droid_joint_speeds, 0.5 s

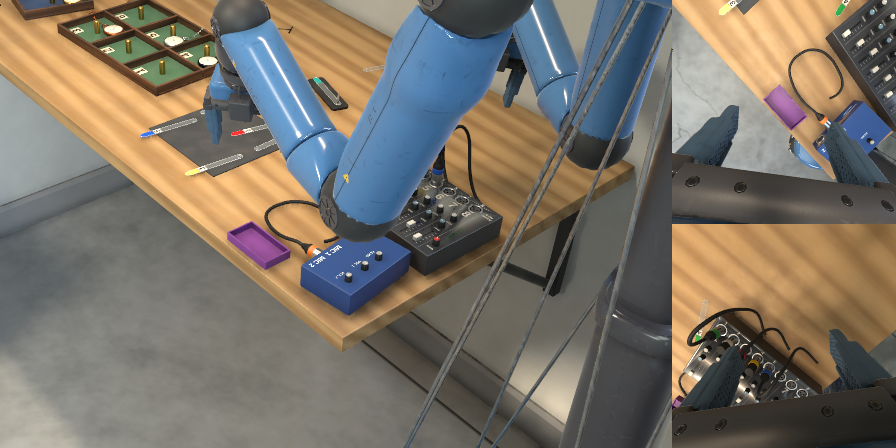R joints 36 -6 121 5 -107 -163, 361 -399 177, 16 -2 -99, -77 -62 -11, 94. L joints -20 16 99 11 -104 142, 518 16 208, 11 -23 -97, -88 -48 1, 94. Torso joints 815. Base. Camera -312 964 993, 46 -66 -60, -79 -61 7

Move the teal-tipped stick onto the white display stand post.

[-0.02, -0.02, 0.03, -0.01, 0.00, 0.02, 0.00, 0.02, -0.01, 0.02, 0.01, 0.00, -0.02, 0.00, 0.000, -0.003, 0.039, -0.080]
